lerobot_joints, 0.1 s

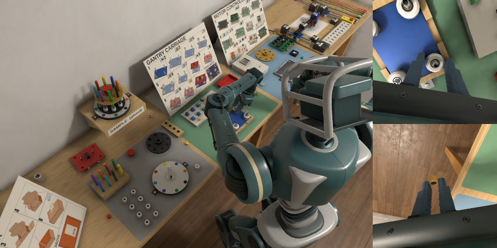R joints 106 68 -108 123 -87 84 90, 374 -280 969, 0 0 -100, 59 81 0, 13. L joints 84 -9 -100 55 80 -92 -36, 508 -43 884, 6 26 -96, 98 -21 1, 34. Torso joints 400. Base. Camera -279 531 1946, 58 -23 -78, -37 -93 0
{"right_j1.pos": 105.7, "right_j2.pos": 67.8, "right_j3.pos": -107.6, "right_j4.pos": 122.8, "right_j5.pos": -86.9, "right_j6.pos": 84.2, "right_j7.pos": 89.7, "right_grip.pos": 12, "left_j1.pos": 83.8, "left_j2.pos": -9.1, "left_j3.pos": -99.7, "left_j4.pos": 55.1, "left_j5.pos": 80.1, "left_j6.pos": -91.6, "left_j7.pos": -36.4, "left_grip.pos": 31, "t1.pos": 400.4, "forward.pos": 0.0, "left.pos": 0.0, "turn_left.pos": 0.0}

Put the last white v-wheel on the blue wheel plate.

{"right_j1.pos": 105.7, "right_j2.pos": 67.8, "right_j3.pos": -107.6, "right_j4.pos": 122.8, "right_j5.pos": -86.9, "right_j6.pos": 84.2, "right_j7.pos": 89.7, "right_grip.pos": 0, "left_j1.pos": 83.9, "left_j2.pos": -9.0, "left_j3.pos": -99.6, "left_j4.pos": 55.2, "left_j5.pos": 80.2, "left_j6.pos": -91.8, "left_j7.pos": -36.4, "left_grip.pos": 39, "t1.pos": 400.4, "forward.pos": 0.0, "left.pos": 0.0, "turn_left.pos": 0.0}
